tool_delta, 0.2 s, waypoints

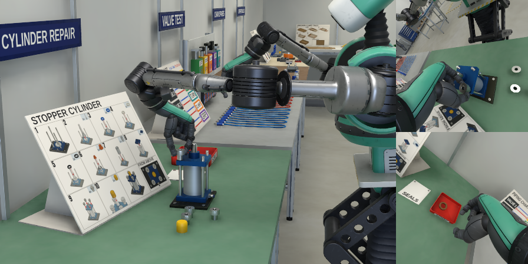R 116 294 1870, 0 100 0, -98 0 21, 22, tips 15 22 124, 15 73 126, 7 44 74, -10 40 66, -21 39 59. L -47 381 1475, -1 100 1, -85 -1 -52, 9, tips 16 -30 124, 15 -64 126, 7 -45 63, -10 -42 56, -22 -42 51. Base. Camera 525, 0 22 98, 100 0 0

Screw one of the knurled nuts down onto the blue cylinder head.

R500500500500500500500t500500500i500499500m500500500r500500499l500501499 L501499498501501554491t500484495i503519493m500500500r500500500l501500500 B500500500
